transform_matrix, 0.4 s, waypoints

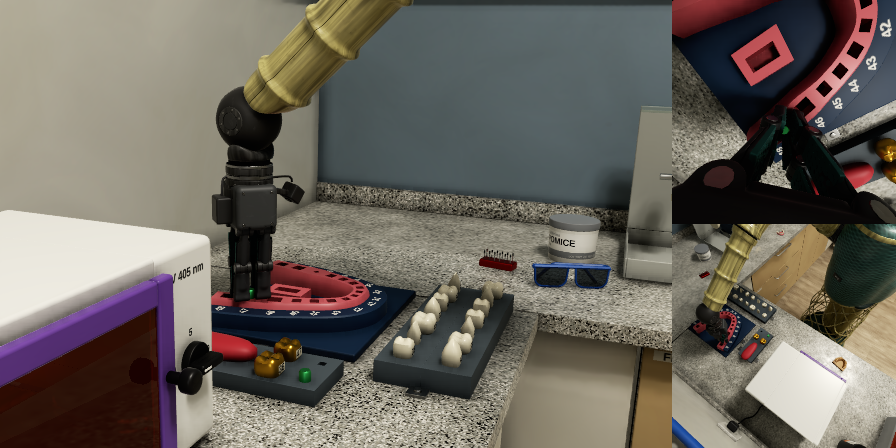R 877 -56 59, 0 0 -100, -91 42 0, 8. Base. Camera 117 578 380, 67 -71 -23, -72 -69 2
matrix: -0.416 -0.909 -0.004 0.877 -0.909 0.416 -0.003 -0.056 0.005 0.002 -1.000 0.059; gripper: 0.008
base: 0.000 0.000 0.000

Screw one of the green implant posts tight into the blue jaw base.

matrix: -0.445 -0.895 -0.014 0.876 -0.895 0.445 -0.014 -0.056 0.019 0.006 -1.000 0.055; gripper: 0.024
